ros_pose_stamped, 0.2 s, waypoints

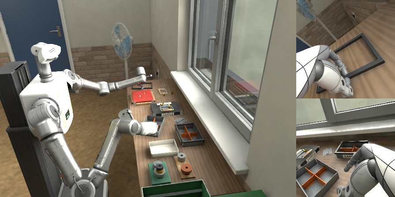R 576 -128 111, 0 71 -70, 100 0 0, 24, tips 14 22 134, 16 79 135, 7 47 80, -11 44 71. L 610 691 2, 0 4 -100, 3 -100 -4, 0, tips 18 -41 121, 21 -61 122, 7 -47 73, -11 -44 65. Base. Camera 472 -1196 837, 9 89 -44, 99 -12 -4
right_pose: {position: {x: 0.5764, y: -0.1284, z: 0.1113}, orientation: {x: -0.654, y: -0.652, z: -0.272, w: 0.272}}
right_gripper: {position: 0.0242}
right_thumb: {thumb_x: 0.0140, thumb_y: 0.0225, thumb_z: 0.1339}
right_index: {index_x: 0.0163, index_y: 0.0787, index_z: 0.1352}
right_middle: {middle_x: 0.0070, middle_y: 0.0471, middle_z: 0.0801}
right_ring: {ring_x: -0.0108, ring_y: 0.0438, ring_z: 0.0713}
left_pose: {position: {x: 0.6096, y: 0.6905, z: 0.0022}, orientation: {x: -1.000, y: -0.016, z: -0.001, w: 0.018}}
left_gripper: {position: 0.0000}
left_thumb: {thumb_x: 0.0182, thumb_y: -0.0407, thumb_z: 0.1209}
left_index: {index_x: 0.0208, index_y: -0.0608, index_z: 0.1219}
left_middle: {middle_x: 0.0071, middle_y: -0.0472, middle_z: 0.0731}
left_ring: {ring_x: -0.0105, ring_y: -0.0439, ring_z: 0.0648}
base: {forward: 0.0000, left: 0.0000, turn_left: 0.000}

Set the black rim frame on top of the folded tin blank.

right_pose: {position: {x: 0.5766, y: -0.1278, z: 0.1112}, orientation: {x: -0.654, y: -0.652, z: -0.272, w: 0.272}}
right_gripper: {position: 0.0240}
right_thumb: {thumb_x: 0.0140, thumb_y: 0.0229, thumb_z: 0.1342}
right_index: {index_x: 0.0162, index_y: 0.0784, index_z: 0.1352}
right_middle: {middle_x: 0.0070, middle_y: 0.0472, middle_z: 0.0803}
right_ring: {ring_x: -0.0108, ring_y: 0.0438, ring_z: 0.0714}
left_pose: {position: {x: 0.6105, y: 0.6905, z: 0.0223}, orientation: {x: -1.000, y: -0.016, z: -0.001, w: 0.018}}
left_thumb: {thumb_x: 0.0201, thumb_y: -0.0602, thumb_z: 0.1123}
left_index: {index_x: 0.0238, index_y: -0.0408, index_z: 0.1099}
left_middle: {middle_x: 0.0071, middle_y: -0.0472, middle_z: 0.0709}
left_ring: {ring_x: -0.0105, ring_y: -0.0449, ring_z: 0.0627}
base: {forward: 0.0001, left: 0.0002, turn_left: 0.000}
